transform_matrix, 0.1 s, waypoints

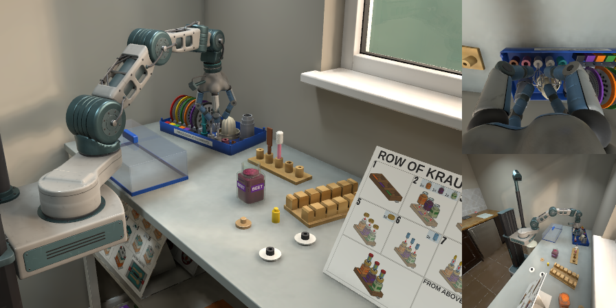R 688 285 115, 8 2 -100, 57 82 7, 35, tips 0 -27 157, 26 0 158, 0 27 157, -27 0 157. Base. Camera -302 -1128 701, 55 74 -39, 80 -60 -1
matrix: -0.820 0.567 0.085 0.688 0.570 0.821 0.022 0.285 -0.057 0.066 -0.996 0.115; gripper: 0.035; thumb: 0.000 -0.027 0.157; index: 0.026 0.000 0.158; middle: 0.000 0.027 0.157; ring: -0.027 0.000 0.157
base: 0.000 0.000 0.000

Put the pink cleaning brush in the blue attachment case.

matrix: -0.820 0.567 0.085 0.688 0.570 0.821 0.022 0.284 -0.057 0.066 -0.996 0.136; gripper: 0.033; thumb: 0.000 -0.026 0.157; index: 0.026 0.000 0.157
